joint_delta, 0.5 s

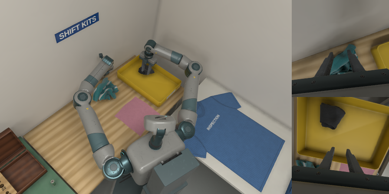R joints 112 45 -100 83 -76 96 -76, 668 -346 963, 1 1 -100, -92 -39 -2, 42. L joints 102 2 -96 59 82 -81 65, 807 -29 921, 38 5 -92, 12 -99 0, 51. Torso joints 549. Base. Camera -284 413 2253, 46 -39 -80, -52 -85 11

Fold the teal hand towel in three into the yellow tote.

R510479518585523504409510 L441375489275476559409500 B500500500
